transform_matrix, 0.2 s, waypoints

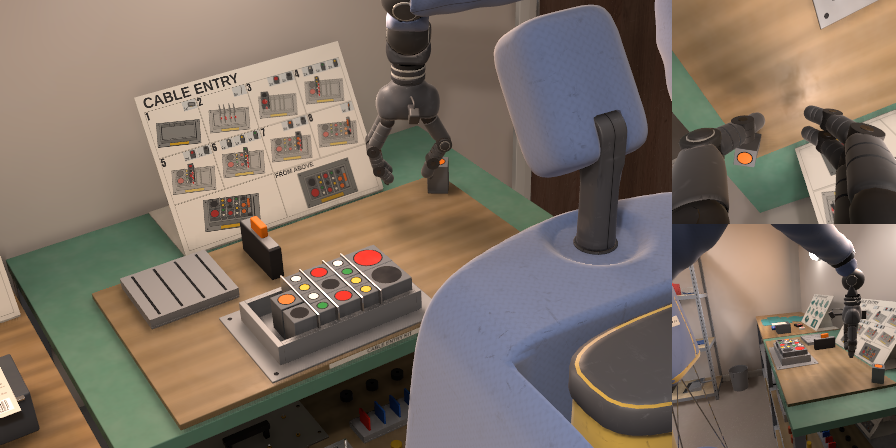R 868 -226 992, 1 4 -100, 41 91 4, 50, tips 0 -37 177, 15 35 178, -15 36 178. Camera -682 598 1972, 78 -34 -53, -44 -90 -7
matrix: -0.912 0.409 0.013 0.868 0.409 0.912 0.039 -0.226 0.004 0.041 -0.999 0.992; gripper: 0.050; thumb: 0.000 -0.037 0.177; index: 0.015 0.035 0.178; middle: -0.015 0.036 0.178

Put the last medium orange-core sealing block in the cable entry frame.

matrix: -0.886 0.464 0.022 0.897 0.465 0.885 0.036 -0.272 -0.003 0.042 -0.999 0.993; index: 0.015 0.036 0.178
